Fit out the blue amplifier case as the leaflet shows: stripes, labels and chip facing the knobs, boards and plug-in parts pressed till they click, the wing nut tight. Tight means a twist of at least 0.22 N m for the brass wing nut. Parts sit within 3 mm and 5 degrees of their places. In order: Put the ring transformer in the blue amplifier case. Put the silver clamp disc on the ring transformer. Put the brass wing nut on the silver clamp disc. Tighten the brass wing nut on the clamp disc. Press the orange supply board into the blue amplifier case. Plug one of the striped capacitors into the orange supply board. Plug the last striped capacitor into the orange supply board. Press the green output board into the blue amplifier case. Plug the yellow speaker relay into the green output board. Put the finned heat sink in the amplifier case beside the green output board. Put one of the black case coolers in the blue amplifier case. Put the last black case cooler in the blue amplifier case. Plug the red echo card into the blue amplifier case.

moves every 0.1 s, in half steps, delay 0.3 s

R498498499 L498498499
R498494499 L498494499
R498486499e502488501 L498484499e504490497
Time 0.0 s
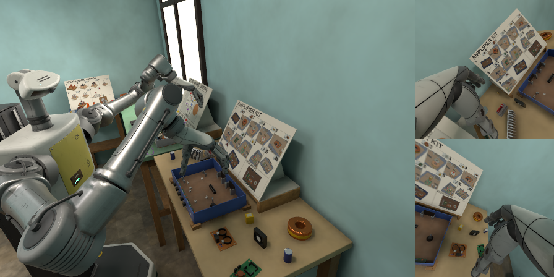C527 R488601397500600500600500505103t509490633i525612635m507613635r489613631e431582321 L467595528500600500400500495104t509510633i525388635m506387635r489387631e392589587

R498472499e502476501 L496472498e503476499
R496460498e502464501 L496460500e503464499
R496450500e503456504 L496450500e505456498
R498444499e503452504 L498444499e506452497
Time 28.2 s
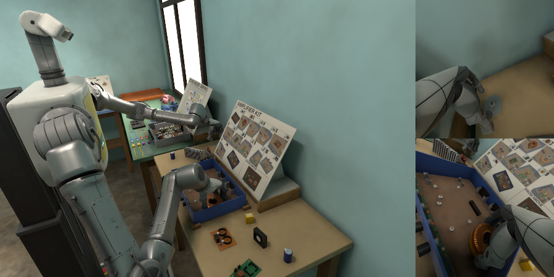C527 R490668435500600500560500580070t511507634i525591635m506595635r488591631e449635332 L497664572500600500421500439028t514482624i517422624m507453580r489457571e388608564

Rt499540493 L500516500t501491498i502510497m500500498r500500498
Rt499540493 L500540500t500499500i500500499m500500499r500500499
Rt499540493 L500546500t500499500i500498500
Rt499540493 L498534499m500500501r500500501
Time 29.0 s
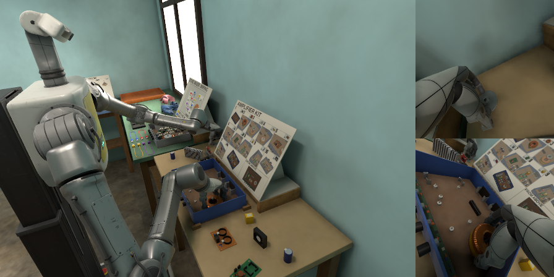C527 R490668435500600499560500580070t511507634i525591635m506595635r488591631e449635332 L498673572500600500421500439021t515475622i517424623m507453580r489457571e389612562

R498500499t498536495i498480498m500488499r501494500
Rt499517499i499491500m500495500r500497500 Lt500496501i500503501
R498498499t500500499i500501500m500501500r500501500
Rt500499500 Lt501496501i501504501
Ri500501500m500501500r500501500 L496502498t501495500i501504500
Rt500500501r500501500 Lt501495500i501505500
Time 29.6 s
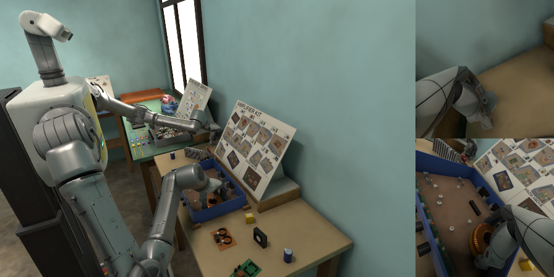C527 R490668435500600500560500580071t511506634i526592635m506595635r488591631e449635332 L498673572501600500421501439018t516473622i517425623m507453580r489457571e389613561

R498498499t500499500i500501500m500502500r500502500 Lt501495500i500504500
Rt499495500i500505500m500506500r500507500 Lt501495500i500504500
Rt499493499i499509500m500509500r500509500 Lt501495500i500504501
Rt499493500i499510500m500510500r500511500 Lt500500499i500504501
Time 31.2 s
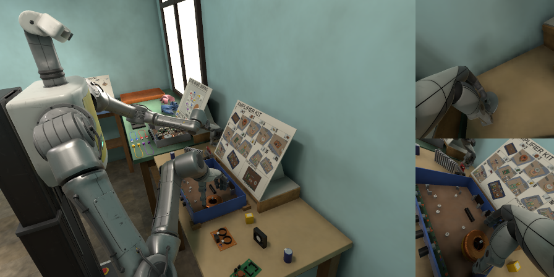C527 R490654433501600499556500583094t510496634i525607636m507607635r489607631e455632332 L498672572501600500421501439007t516469623i519438624m507453580r489457571e389613561

R530484430501408503500e555360438 L498436499t501489497i501511495m500500497r500500497
R533484429502408501500e551380468 L492418494t500491498i500509496m500500497r500500497
R532484431501408503500e546414495 L485414490t501491497m500500497r500499497
R532486431501406503500 L463434472499508502500t501489496m500500497r500499497
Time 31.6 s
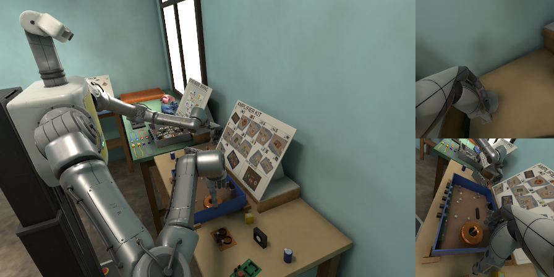C527 R495648422501600498503502600094t510496634i524607636m507607635r489607631e467608316 L498668572500600500421500439003t517465622i521439623m507453576r489457568e388611562

R532486431501406503500 L436460451499518502500t501487495i502511495m500500497r500499497
R530486434500406504500 L422482434499522502500t501486495i502512494m500500497r500499497e433484521
R527486435498406504500 L424492422499524502500t501486494m500500497
R527490440497414501500 L441498410499524502500t501486494m500499498r500499498
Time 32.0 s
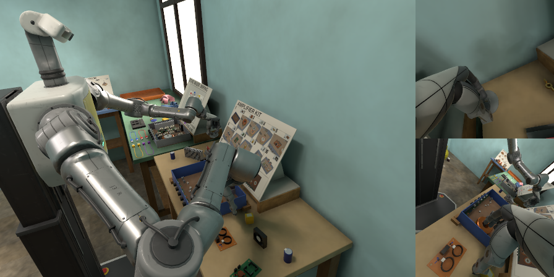C527 R502646407502600500440501580094t510496634i524607636m507607635r489607631e476589313 L493653568500600500419501442003t517466623i519440624m507453572r489456564e385605567

R524494445497426501500 L460500400499526502500t501486494m500499498r500499499
R518498462497452501500 L480500392497526501500t501486495m500499499r500499499
R508500484497478501500 L497500390497524501500t501486495
L506500388499522502500t501486495e544524480
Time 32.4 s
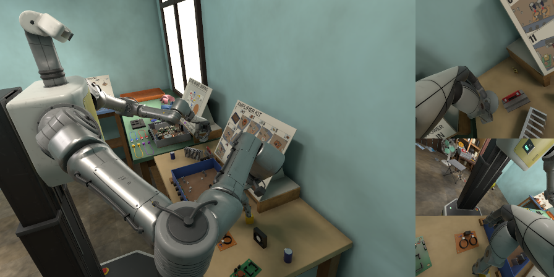C527 R507643394501600502404500528094t510496634i524607636m507607635r489607631e483585319 L479652551501600501410501456004t517466623i519439624m507452568r489455561e372604570

R498500499 L513498389499522502500t501486494
R498498499 L515498390497522501500t501486494
L514498392498522499500t501486494
L514498392500522500500t501486495
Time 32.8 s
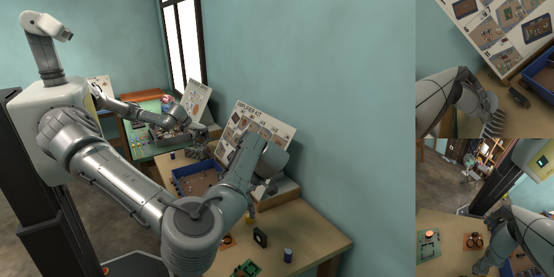C527 R509643391500600501401500512094t510496634i524607636m507607635r489607631e485585322 L479652528500600501404500472004t517466623i519440624m507452568r489454560e376609567

L512498391500524500500t501486495e564522464
L514498392498524499500t501486495e565518462
L514498392498522499500t501486495e565518457
L514498392497522501500t501486494
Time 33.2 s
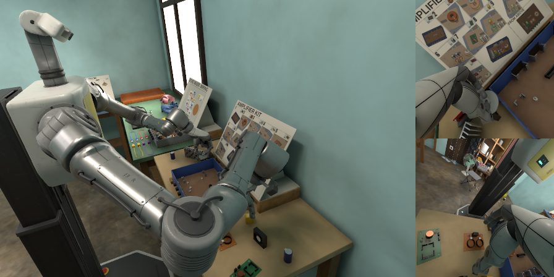C527 R509643391500600500401500512094t510496634i524607636m507607635r489607631e485585322 L482652505500600501401500488004t517466623i519439624m507452568r489454560e388615560

L512498391497522501500t501486494
L513498394500522500500t501486495
L513498394500522500500t501486495
L513496394498522499500t501486495e562504442
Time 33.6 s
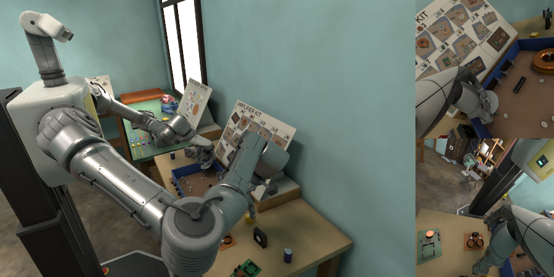C527 R509643391500600500401500512094t510496634i524607636m507607635r489607631e485585322 L485652481500600500400500505004t517466623i519439624m507452568r489454560e401619551

L513498394498522499500t501486495e560500441
L511498393498522499500t501486495e558500436
L511498393498522499500t501486495e555500434
L511508406498518499500t501486494e543502439
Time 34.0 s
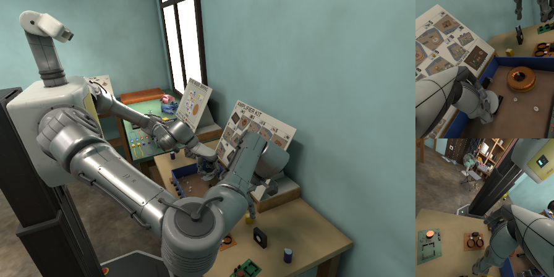C527 R509643391500600500401500512094t510496634i524607636m507607635r489607631e485585322 L488652459500600500402500521004t517466623i519439624m507452568r489454560e415622538

L509524426498514499500t501486494
L504522457498510499500t501486495
L499510484t501486495
Lt501486495
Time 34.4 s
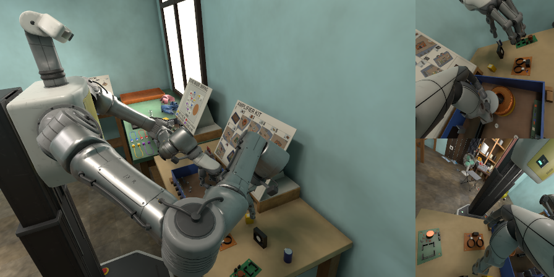C527 R509644391500600500401500512094t510496634i524607636m507607635r489607631e485585322 L491654437499600500406499534004t517466623i519439624m507452568r489454560e426622524

Lt501486494
Lt501486494
Lt501486494
L499498502501500503500t501486495
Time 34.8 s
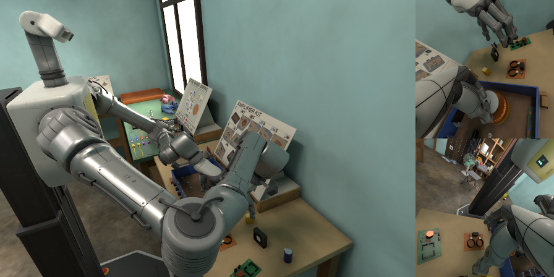C527 R509643391500600500401500512094t510496634i524607636m507607635r489607631e486585322 L491656433500600500407500538004t517466623i519439624m507452568r489454560e427623520

L503496504504498518500t501486495
L505496503508498531500t501486495
L507496499509498539500t501486494
L504496500507498533500t501486494
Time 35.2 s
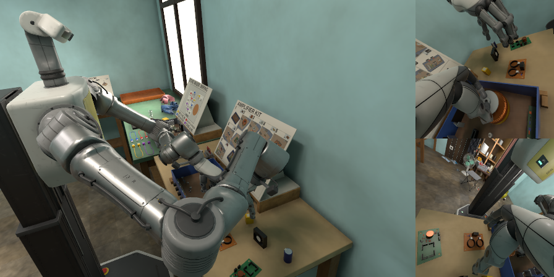C527 R509643391500600500401500512094t510496634i524607636m507607635r489607631e485585322 L491656434497600501407497537004t517466623i519439624m507452568r489454560e428622520

L500496500503500520500t501486494
Lt501486495
L496496503500500500500t501486495
Lt501486495
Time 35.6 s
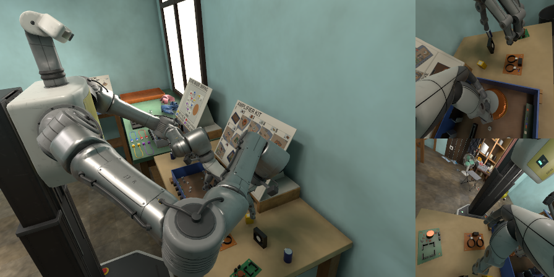C527 R509644391500600500401500512094t510496634i524607636m507607635r489607631e485585322 L492656434473596506410473535004t517466622i519439624m507452568r489454560e436616515

Lt501486494
Rt500499500i499501500m499490499r499496500 Lt501486494
Rt500497500i496503500m498468490r498477497 Lt501486494
Rt499495500i493505499m499448468r499443474 Lt501486495
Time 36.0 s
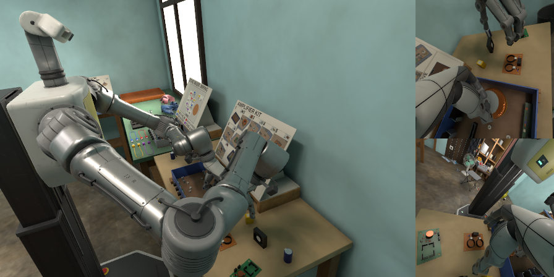C527 R509643391500600500401500512094t510496634i524607636m507607635r489607631e485585322 L492656434472596506411472535004t517466623i519439624m507452568r489454560e437615515

Rt499495500i493504499m501454453r500444452 Lt501486495
Rm501475462r502466450 Lt501486495
Rr502491470 Lt501486494
Rm501498492 Lt501486494
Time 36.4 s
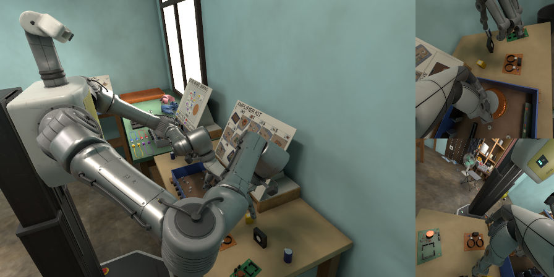C527 R509643391500600500401500512078t509492633i519611635m505561614r487562617e485585322 L492656434472596506411472535004t517466623i519439624m507452568r489454560e437615515

Rm501500494r500500494 Lt501486494
Rt501504501i500498501r500500495 L497500501t501486494
Rt501508501i500494501 L497506501501500498500t501486495
Rt502510501i500491501r500500499 L497512501502500496500t501486495
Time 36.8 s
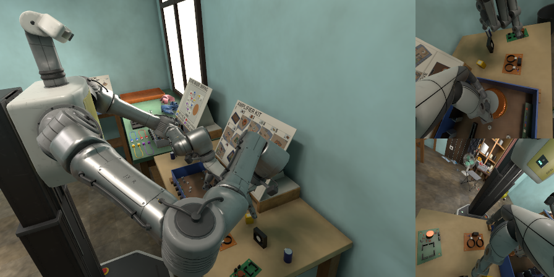C527 R509643391500600500401500512072t509490633i516611635m507547583r490543576e485585322 L492656434472596506411472535004t517466622i519439624m507452568r489454560e437615515

Rt502511500i500490500 L497518501t501486495
Rt502510500i500490500 L497522501t501486494
Rt502510500i500491500 L497518501t501486494
Rt502510500i500490500 L497512501t501486494
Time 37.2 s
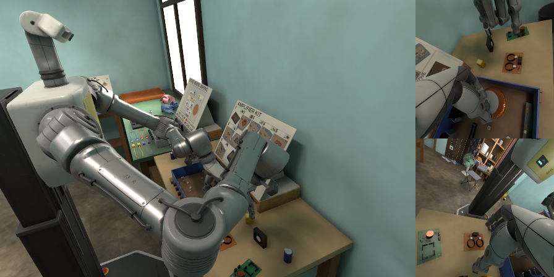C527 R509643391500600500401500512059t510499634i516602636m507547580r489543571e485585322 L492658434473596507410473535004t517466623i519439624m507452568r489454560e436616514

Rt502510500i500491499 Lt501486494
Rt502510500i500491499 L497500501t501486494
Rt502509500i500491500 Lt501485494i502511494
Rt501508500i500490500 Lt501485494
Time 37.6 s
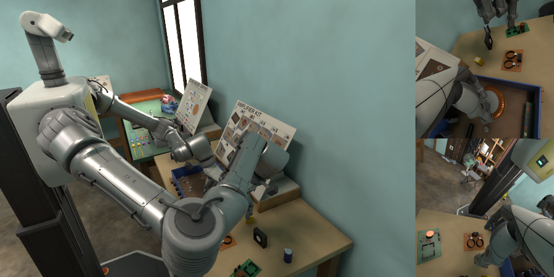C527 R509643391500600500401500512040t512512634i516589636m507547580r489543572e485585322 L492661434473596507410473535004t517466622i519440624m507452568r489454560e435618514

Rt501507500i500489500 Lt501485494
Rt501508500i500489500 Lt501485494
Rt501509500i500493500 Lt501485494
Rt501508500i500495500 Lt501491497i501507497
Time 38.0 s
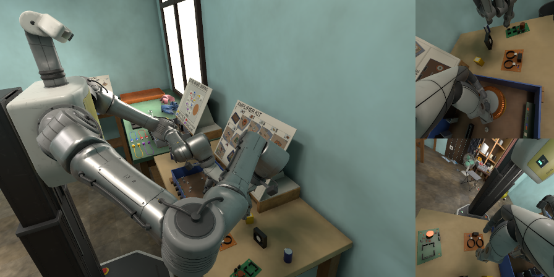C527 R509643391500600500401500512023t514523634i516578635m507547580r489543572e485585322 L492661434474596507410473535004t517466622i519439624m507452568r489454560e435618514

Rt500503500i500497500 Lt500498500i500501500
Ri500499500 L497498501t500501500i500499500
Rt500504499i501494499r500500499
Rt500500501i500499500r500501500 Lt500502500i500499500
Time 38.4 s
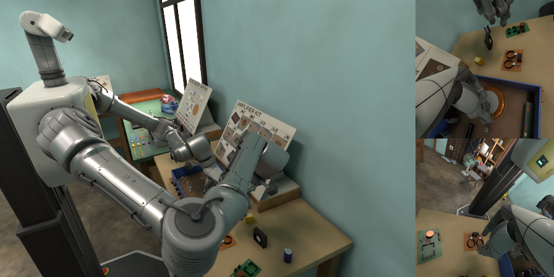C527 R509643391500600500401500512009t516533634i517568635m507547580r489543572e485585322 L492662434474596507410473535004t517466623i519439624m507452568r489454560e435618514

Rt500501500i500499500r500501500 Lt500502500i500499500
Ri499502500r500500501 Lt499504500i499495500
Rt500501500r500499500 Lt499507500i498488500m500501505r500502504
Ri500501500 L497494501i498485500m500502508r500501506
L499486502i498486500m500501509r500500507
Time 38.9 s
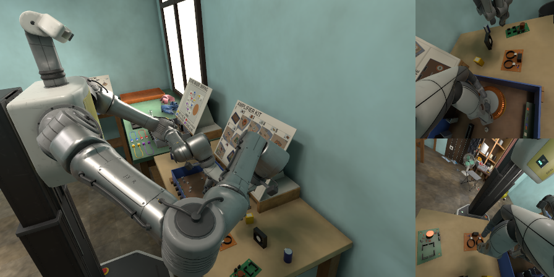C527 R509643391500600500401500512006t516534634i517565635m507547580r489544571e485585322 L491661434473596507410473535007t517468623i519438624m507452568r489454560e435618514

L499470502t500500499i499491500m500500507r500501506
L497438501t500498500i500499500r500501505
L497426501i500504500m500500502
L497454501t500499500i500505500m500500501r500501502
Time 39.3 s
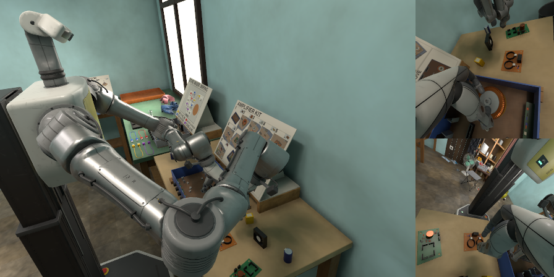C527 R509643391500600500401500512006t516534635i517566635m507547580r489543571e485585322 L492660434473596507410473535020t516474623i517422623m507453576r489455567e435618514

L498484499500500500500i500504500
Li500502500
L497498501
hold
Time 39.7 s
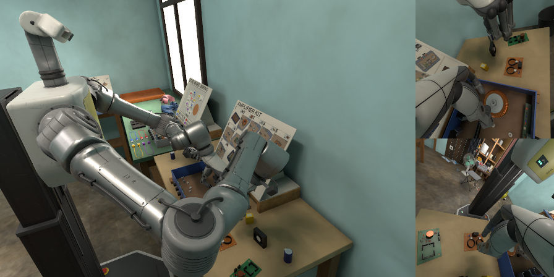C527 R509643391500600500401500512006t516534635i517566635m507547580r489543571e485585322 L492649434474596507410473535017t516472622i517425623m507453579r489457571e438613515

hold
L496498503
hold
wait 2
Li500499501
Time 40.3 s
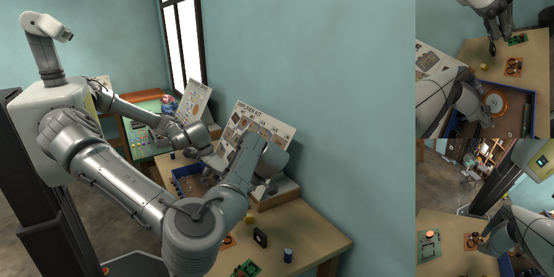C527 R509643391500600500401500512006t516534635i517566635m507547580r489543571e485585322 L491649434474596507410473535016t516472622i517426623m507453580r489457571e438613515

Lt499505505i499493507
Lt496517511i498479512
Lt494530511i499470509
Lt494530506i500475504
Li501487500
Lt499508499i501493499
Lt499504499
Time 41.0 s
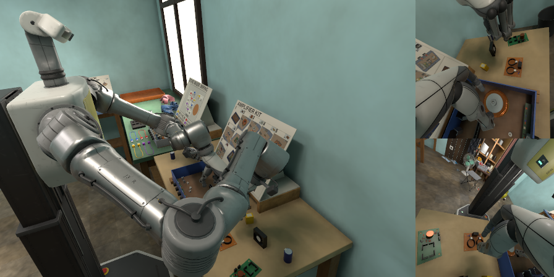C527 R509643391500600500401500512006t516534635i517566635m507547580r489543571e485585322 L491649434474596507410473535044t512489633i515404635m507453580r489457571e438613515

hold
L493498517499496497500t501497500i500502500
L485492555496486495500t501493501i500507501e472506549
L478490590492478494500t502490500i500509500
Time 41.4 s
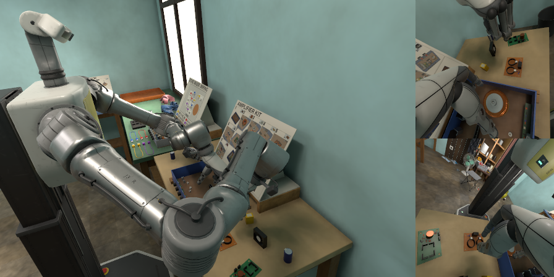C527 R509643391500600500401500512006t516534635i517566635m507547580r489543571e485585322 L491649434474596507410473535071t509509634i517390635m507453580r489457571e438613515

L474492610490474493500t502490500i500506499
L471498616490474493500t502490500i500504498
L472498614491474491500t502490500i500505499
L472500614491472491500t502490500i500507500
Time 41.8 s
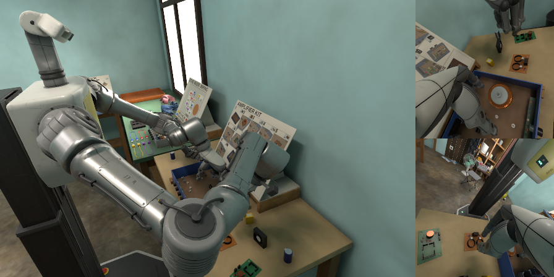C527 R509643391500600501401500512006t516534635i517566635m507547580r489543571e485585322 L489648444476597502407477528060t510502634i517398637m507453580r489457571e432615524

L472500614490472493500t502489500i500510500
L471500616490472493500t502489500i500511500e404500567
L471500616491474491500t501491500i499511500e401494564
L471500616491474491500t501492500i499511500e400492554
